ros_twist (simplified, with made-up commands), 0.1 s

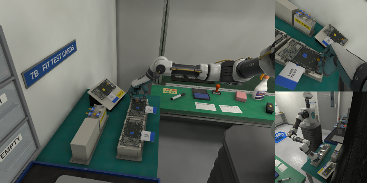R 449 -501 58, 0 14 -99, 100 3 0, 6, tips 17 32 106, 18 63 108, 7 43 74, -10 40 66, -21 39 59. Base. Camera 342 310 594, 11 -85 -51, -99 -16 4

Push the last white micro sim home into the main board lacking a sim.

twist: {linear: {x: 0.099, y: 0.077, z: 0.089}, angular: {x: 0.00, y: 0.00, z: -0.87}}
gripper: {position: 0.003}
thumb: {thumb_x: 0.010, thumb_y: 0.021, thumb_z: -0.010}
index: {index_x: 0.013, index_y: -0.047, index_z: -0.019}
middle: {middle_x: 0.000, middle_y: 0.000, middle_z: 0.000}
ring: {ring_x: 0.000, ring_y: 0.000, ring_z: 0.000}
little: {little_x: -0.005, little_y: -0.001, little_z: -0.014}
cmd_vel: {linear: {x: 0.000, y: 0.000}, angular: {z: 0.00}}
